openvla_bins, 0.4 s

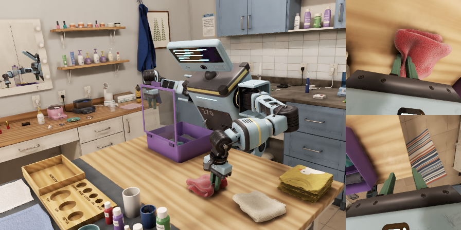R -137 -55 1810, 8 96 28, -60 -18 78, 45. L 172 292 1114, -4 92 39, -63 -33 70, 13. Base. Camera 619, -7 -96 -27

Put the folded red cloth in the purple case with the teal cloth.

128 128 128 128 128 128 105 127 127 129 129 128 127 14 128 128 128
